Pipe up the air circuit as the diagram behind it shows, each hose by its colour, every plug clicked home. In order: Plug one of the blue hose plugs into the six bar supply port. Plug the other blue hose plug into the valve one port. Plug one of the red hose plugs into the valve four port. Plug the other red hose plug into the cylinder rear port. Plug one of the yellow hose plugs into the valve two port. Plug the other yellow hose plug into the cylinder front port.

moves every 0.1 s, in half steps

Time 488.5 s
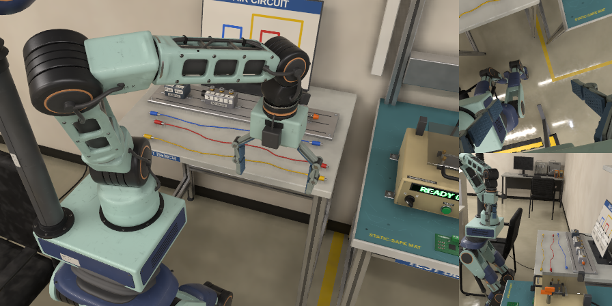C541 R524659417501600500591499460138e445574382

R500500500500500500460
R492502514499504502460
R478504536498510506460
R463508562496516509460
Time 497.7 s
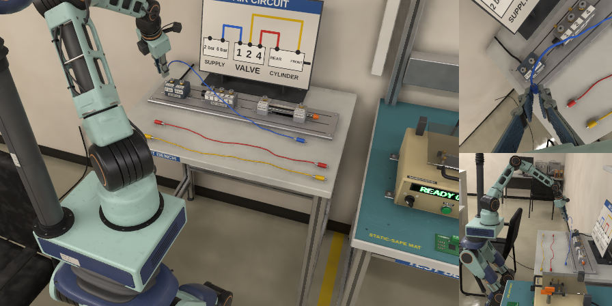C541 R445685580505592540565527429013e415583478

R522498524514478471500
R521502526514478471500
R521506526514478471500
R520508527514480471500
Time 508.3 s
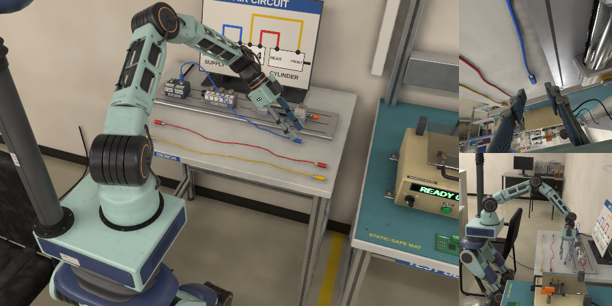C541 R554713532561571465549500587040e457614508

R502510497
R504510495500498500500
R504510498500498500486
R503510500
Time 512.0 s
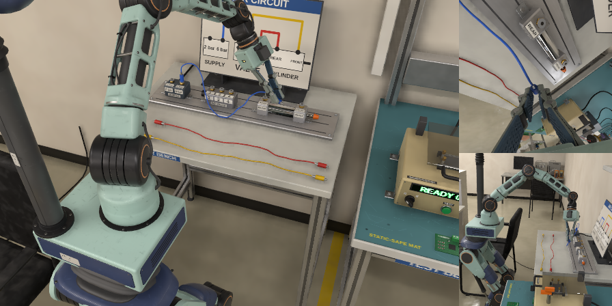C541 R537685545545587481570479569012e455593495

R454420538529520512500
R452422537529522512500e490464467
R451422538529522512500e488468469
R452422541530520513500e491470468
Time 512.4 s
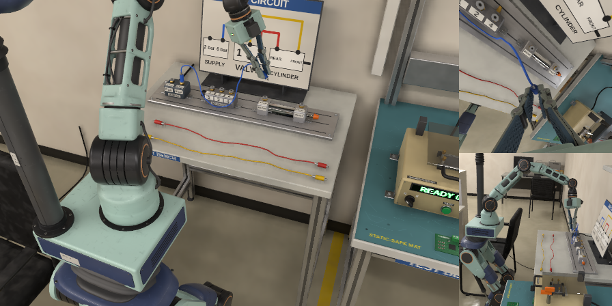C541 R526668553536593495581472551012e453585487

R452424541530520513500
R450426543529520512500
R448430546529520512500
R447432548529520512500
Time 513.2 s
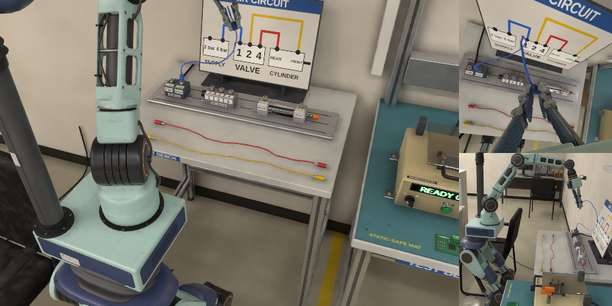C541 R503639574524593528596472510012e448576477

R436472562529520512500
R439508562529520512500
R445542556532520511500
R460574540532520511500
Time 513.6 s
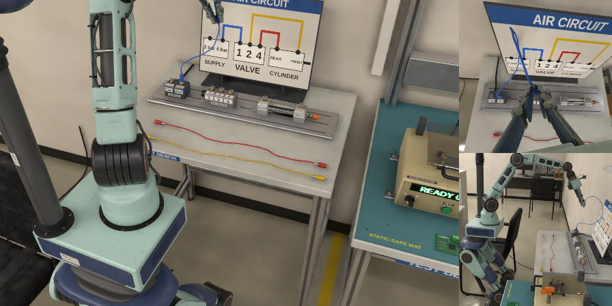C541 R491643587522587545598481490012e443575476

R473590522530520510500
R481602508530520510500
R486606499530520510500
R492608491529522512500
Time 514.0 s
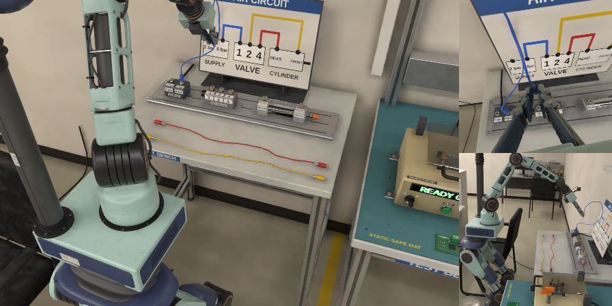C541 R486665590524577560596493472012e440575474

R495608486527520510500
R496608482518512506500
R496604479506504502500
R494590481
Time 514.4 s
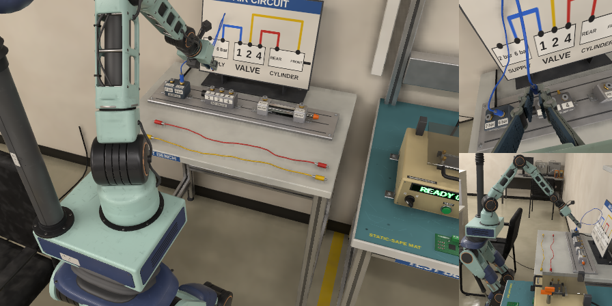C541 R485687587526571566593500464012e445578479

R495570484
R496536489
R498512496
hold
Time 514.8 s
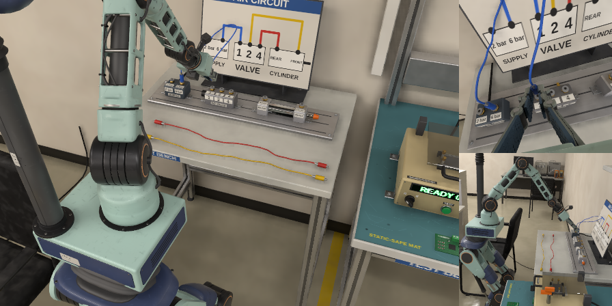C541 R484694585525571566593500464012e448580483

R500500500
hold
hold
R500510500500498500500
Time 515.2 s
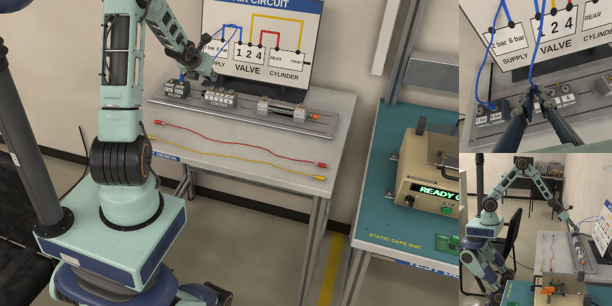C541 R484694585525571566593500464012e448580483

R500520503500494500500
R500522503
R499518502
R497514500
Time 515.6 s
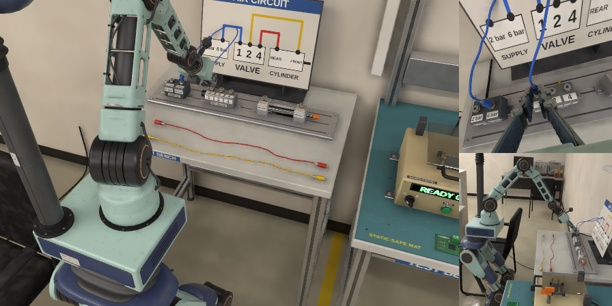C541 R484698586524571567594500466012e452582485

R500514500
R501516498e512508507
R500518497e512508507
R498524496e510510510
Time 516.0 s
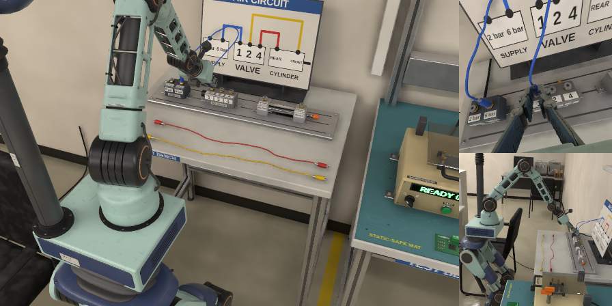C541 R484700586524570568594500466012e454584486

R498530496
R499534494
R499538494
R499536494
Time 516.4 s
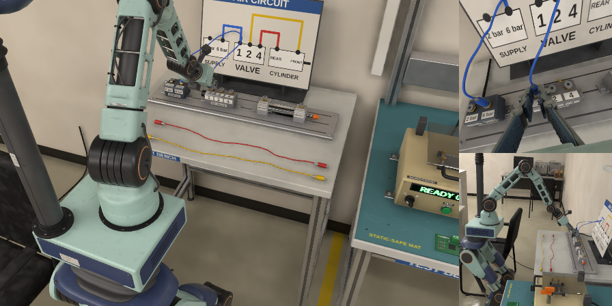C541 R484702586525568569594500466013e455585487

R498530493
R498524493
R498518496
R500510497
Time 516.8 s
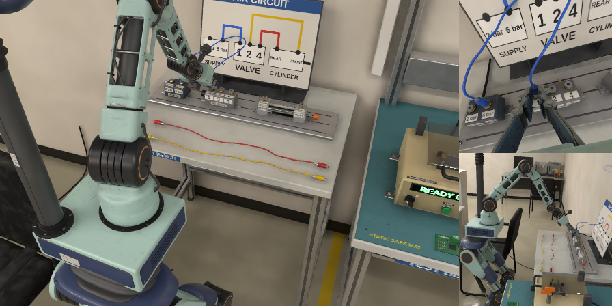C541 R484702586524569568594500466012e455585487

R498504499
hold
hold
R498498499
R500494500
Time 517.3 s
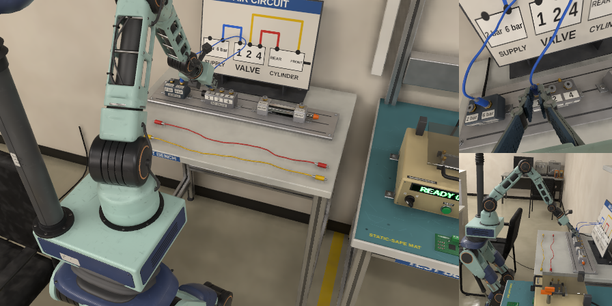C541 R484702586524570567594500466012e454584486

hold
hold
hold
R500500500500500500500
hold
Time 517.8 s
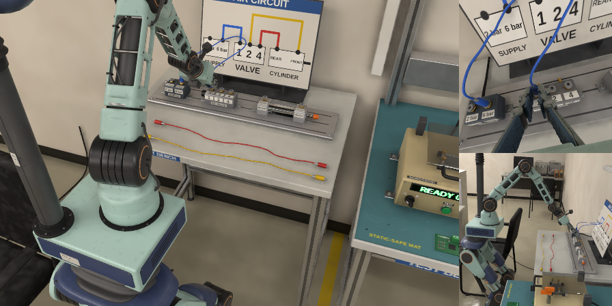C541 R484702586523571566594500466012e454584486

hold
hold
R500500500500500500514
hold
hold
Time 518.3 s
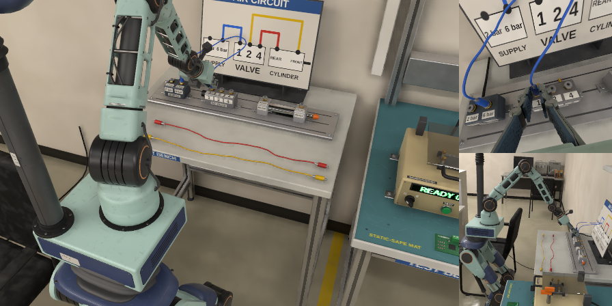C541 R484702586524571566594500466022e454584486

hold
R498494493
R490476480499504504500
R483464470496508509500
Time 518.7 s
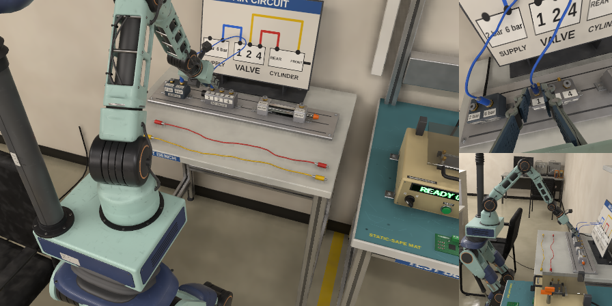C541 R484699584523571566594501466027e453582484

R481466468491516518500
R480472473488520526521
R478474476487522528500
R477474478487522528500
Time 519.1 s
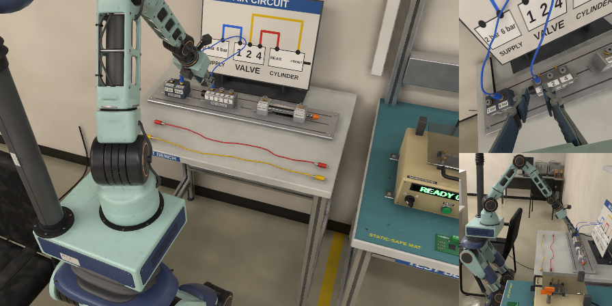C541 R479693578519580557587514453035e445577478

R473476480487522528500
R474480478487524528500
R470484477487522528500
R468488479488522526500
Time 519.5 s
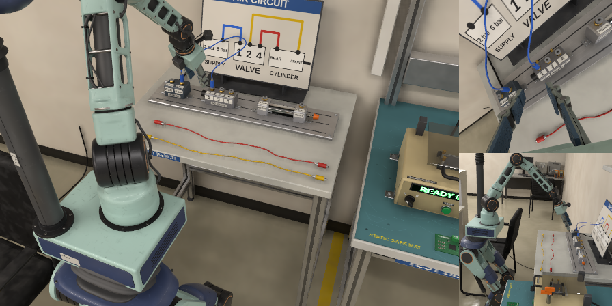C541 R473688573510588547574525437048e438575475

R470488480487522528500
R467492480487522528500
R467494480487522528500
R466498479487522528500
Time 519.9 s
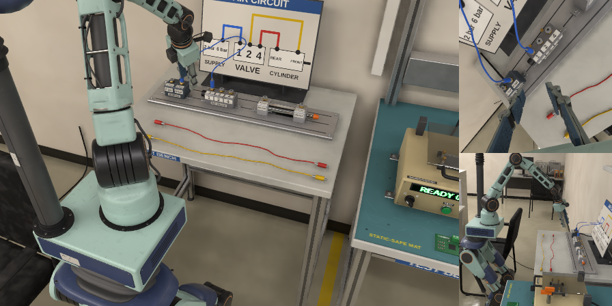C541 R466686568498593537556532424048e437575474

R466500482488522529500
R466502482488522529500
R468506483487522528500
R466510485487522528500
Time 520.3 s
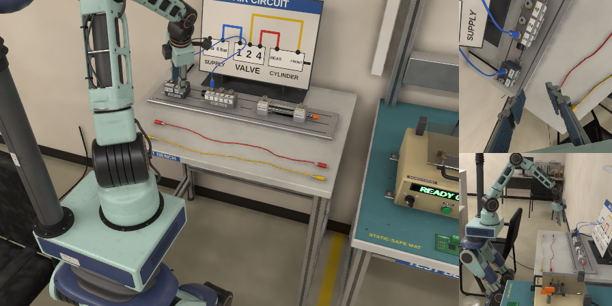C541 R458686564484594530535534413048e438575475

R466514485487522528500
R469516484488522529500
R469520484488522529500
R472524487487522528500
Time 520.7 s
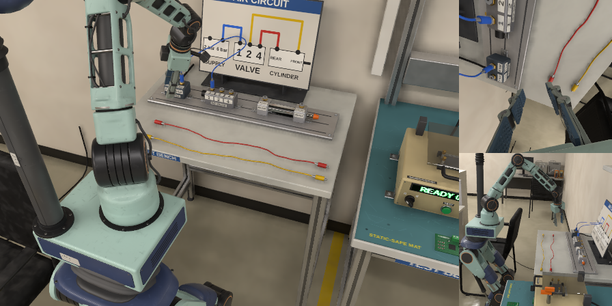C541 R451690561469592526513531406048e440577478

R474528488487522528500
R476530489488522529500
R478534489488522529500
R483536492487520528500
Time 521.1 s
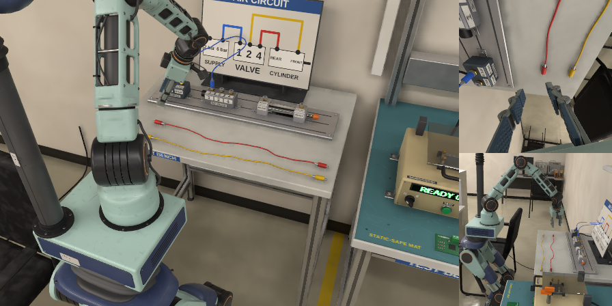C541 R446696559454586524491522403048e444581483

R486540495487522528500
R489542494488522529500
R492542494488522529500
R495544496488522526500
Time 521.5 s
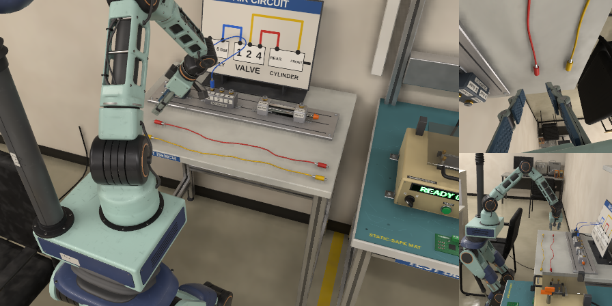C541 R443705558441577525472509404048e450588491

R497546498490518520500e522540534
R500538497494512515500e514534528
R501520498e509518514
hold
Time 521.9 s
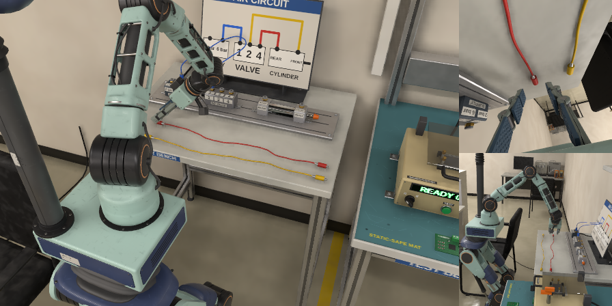C541 R443712557434570527462500407048e454595497

R500500500
hold
R496504499500500500486
R491514498
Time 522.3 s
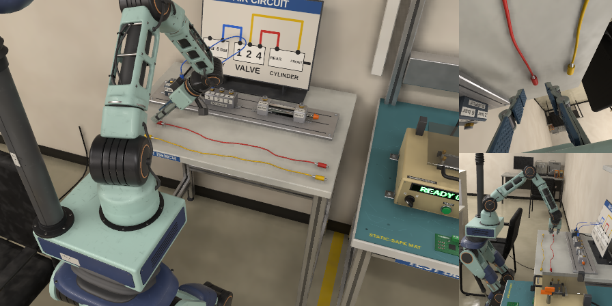C541 R442713557434570527462500407041e454595497

R488524499498500499480
R493526500
R497520500500500500497
R500516500
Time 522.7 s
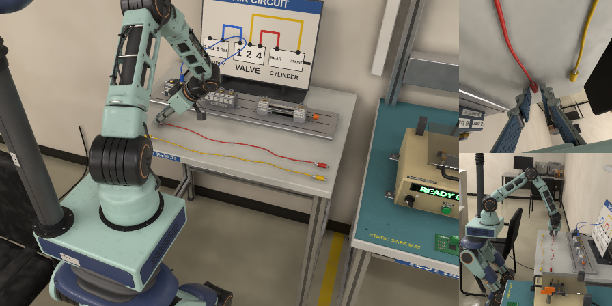C541 R441718557434571526462500407022e454598499

R501512498
hold
hold
R500506500498500499490
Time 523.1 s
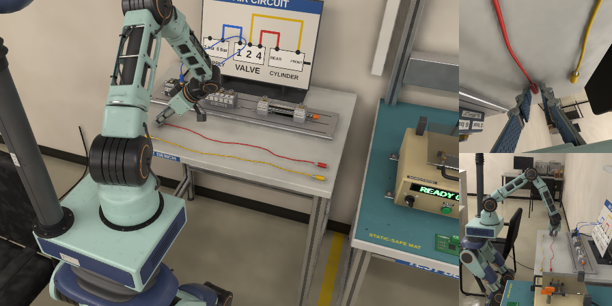C541 R441718557434570527462500407021e455598499

R500506500498500499490
R500506497498500499491
R500504497498500499493
R500504497498498499493
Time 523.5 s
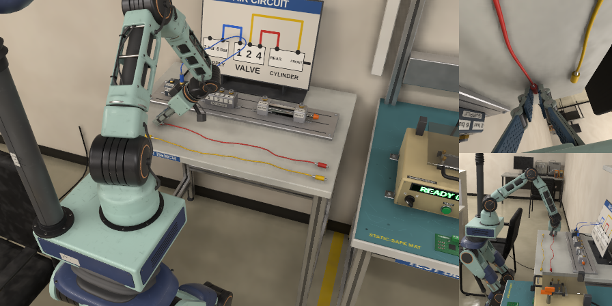C541 R441718558434571527462500407013e455598499

R500504497500498500493
hold
R500504497498500499500
hold
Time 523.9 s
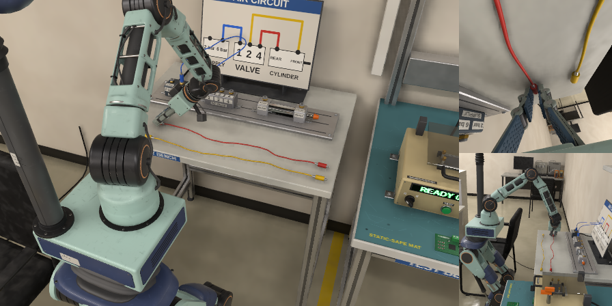C541 R441718558434571527463500407013e455598499

hold
R501480498501498496500
R503456500503494492500
R506444502508486483500
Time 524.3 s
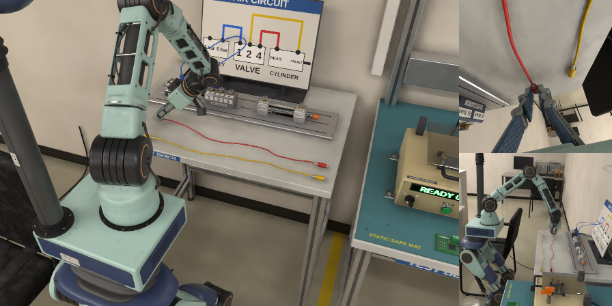C541 R442713557437573526466504406013e453595497

R510448503511480476500
R515450504512478474500
R519452504513476472500
R521456506512476471500
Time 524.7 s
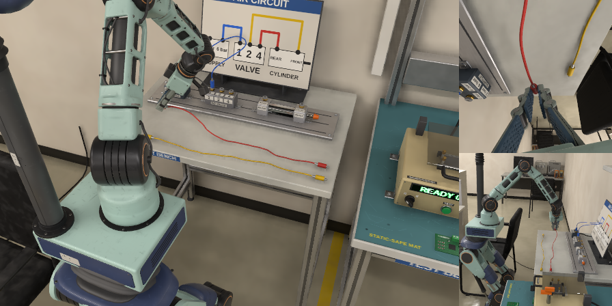C541 R445702558449583524484518403013e448585489

R525460506512478471500
R531462506512478474500
R534466508512478474500
R537470508513478472500
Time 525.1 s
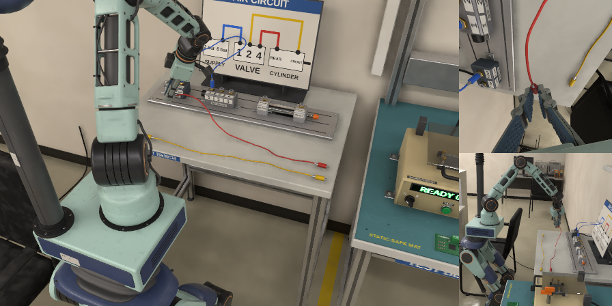C541 R452694559463590524505528404013e444580482

R537472508512478471500
R541476508512478471500
R540480510513478472500
R541484508513478472500
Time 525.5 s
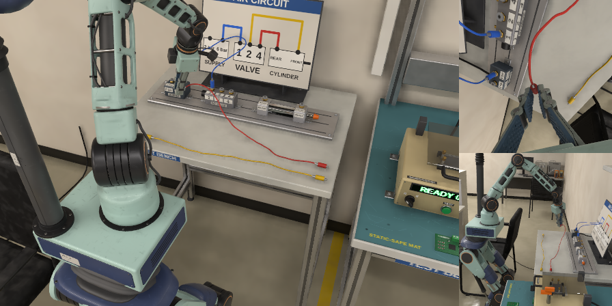C541 R461690561478593528527534410013e442577477

R544484508512478471500e488492486
R544486511512478471500
R545490514513478472500
R546492512513478472500
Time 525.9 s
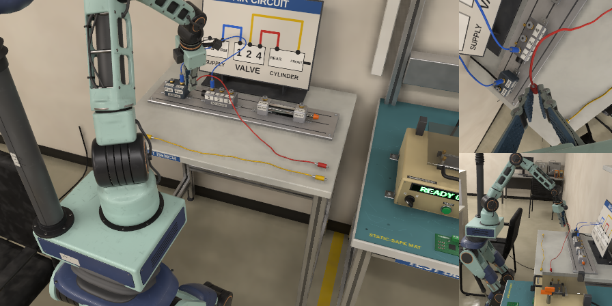C541 R471687563492594534549534419013e441575475

R546494512512478471500
R546496512512478471500
R545498514513478472500
R546500515513478472500
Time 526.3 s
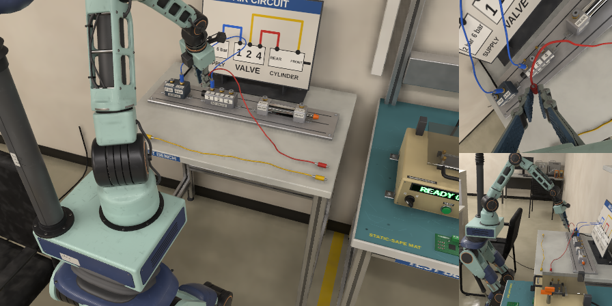C541 R481686566505590543568528432013e442574473

R546504515513478472500
R545506516513478472500
R544506518512478471500
R542510521513478472500
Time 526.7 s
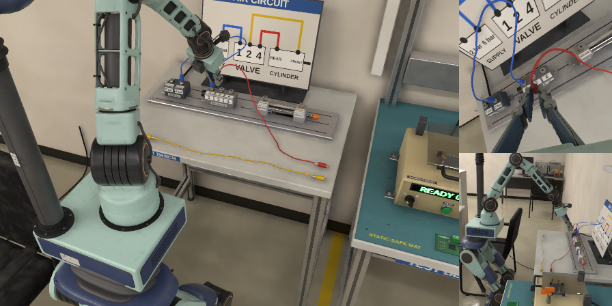C541 R490687570516583553583518447013e447574473

R542514521513478472500
R540518523513478472500
R537518528512478474500
R530518533511482478500
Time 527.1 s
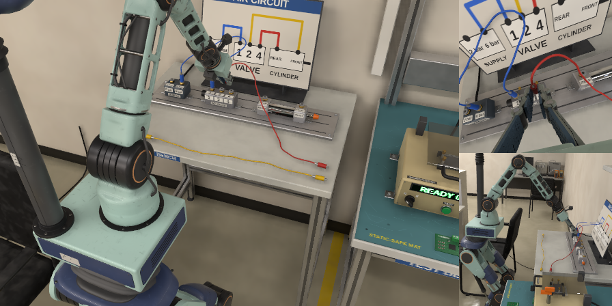C541 R499691576523574563593504462013e463576473

R522516537509486484500
R512510524
R504504508501498498500
hold
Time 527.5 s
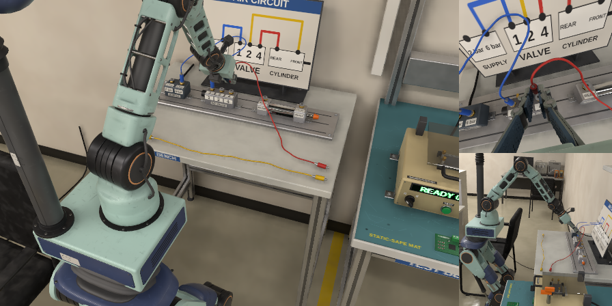C541 R501693580524571567594500467013e471580475

hold
hold
hold
R499512502
R497524500
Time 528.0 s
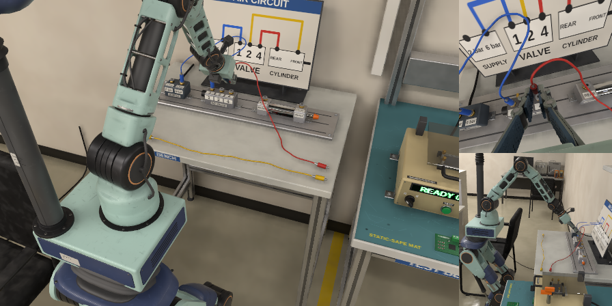C541 R501694580524571566594500467013e472581475

R498528499
R500524497
R500518500
R500516500
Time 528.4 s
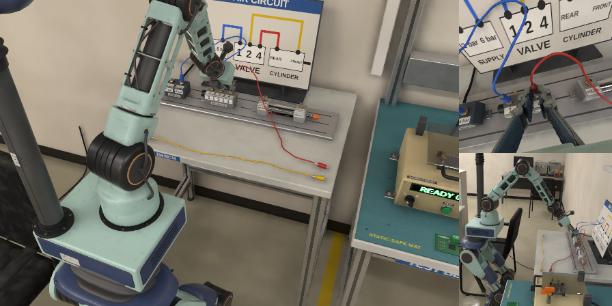C541 R501699580524571566594500467013e475583477

R498516499e519510502
R497518498e520512503
R497524498e515512506
R495530496
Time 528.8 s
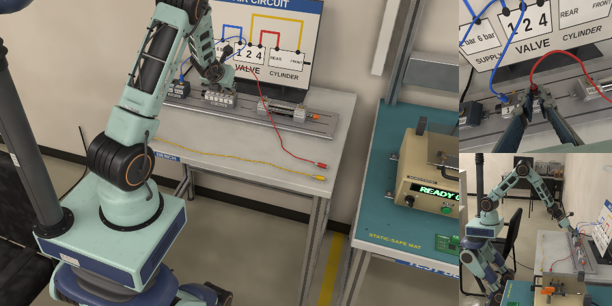C541 R501701580525570567594499466012e478585478

R496534495
R496538495
R496534495
hold
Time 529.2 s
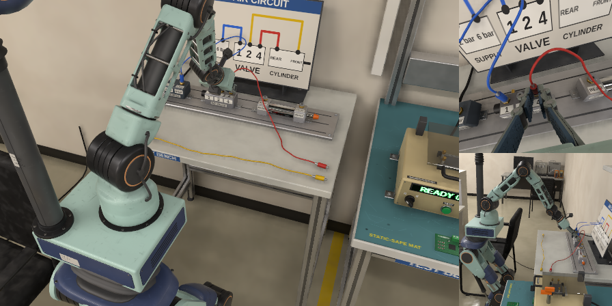C541 R501702580525568569594500466012e481587478

R496524495
R497518498
R497510498
R497504500
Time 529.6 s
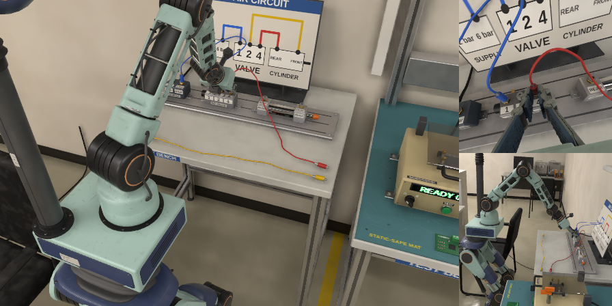C541 R501702580524569568594500466012e479586478

hold
hold
R497498500
R497494500
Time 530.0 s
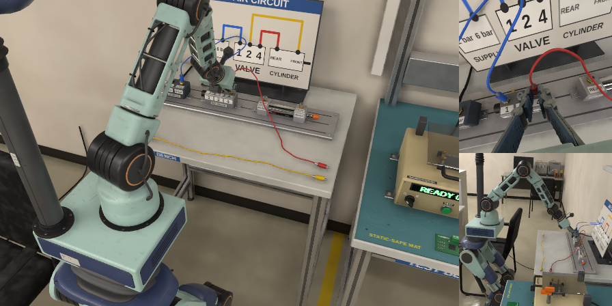C541 R501702580524571567594500466012e478586478

R497492500
hold
hold
R498498499500500500500
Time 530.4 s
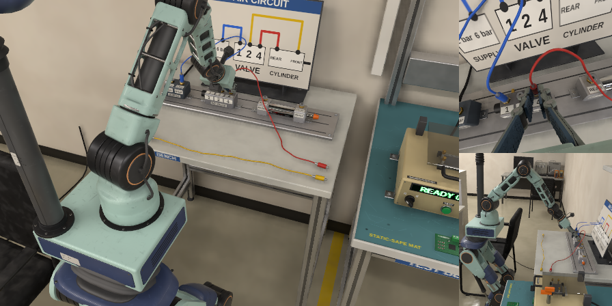C541 R501702580524571566594500466012e477585478

hold
hold
hold
R500500500
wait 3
R500500500500500500514
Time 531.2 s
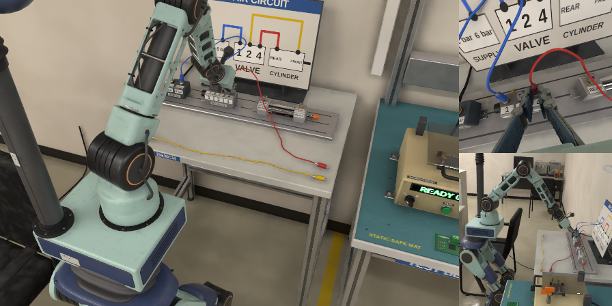C541 R501702580524571566594500466012e477585479

hold
hold
hold
R499494494
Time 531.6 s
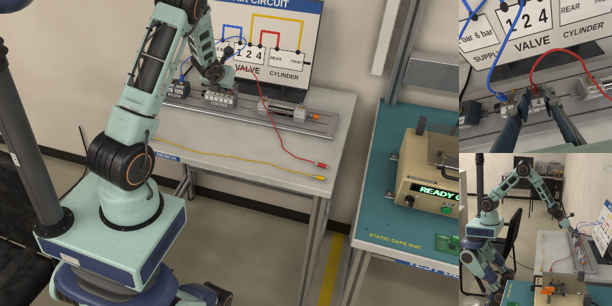C541 R501702580524571566594500466027e477585479

R500476477
R502460457498498499500
R515456444488490496500
R527462440476482492521
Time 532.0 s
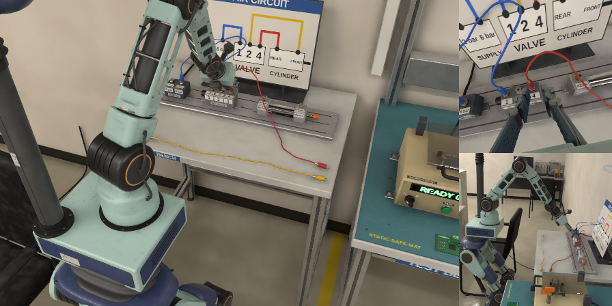C541 R503695572523573564595497469027e474579471

R535468444470480490500
R542472444467480490500
R546476445467480490500
R549482444468480489500
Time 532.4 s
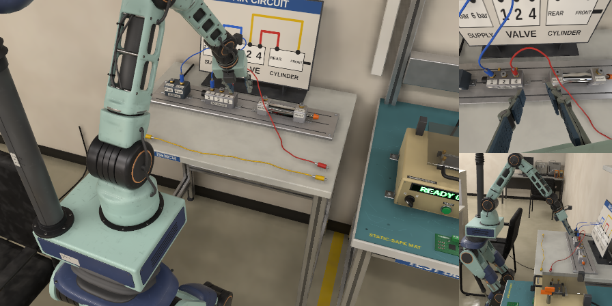C541 R511689559520585550598485486048e463573468

R551486446467480488500
R554490445466480489500
R554492448466480489500
R556496449468480489500
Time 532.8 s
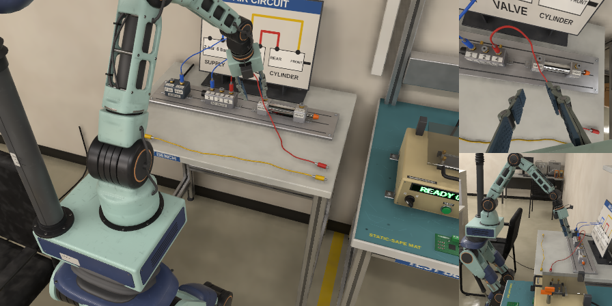C541 R522687547521593531597477506048e462574469

R554498451468480489500
R556500449468480489500
R554502451468480489500
R554504451468480489500
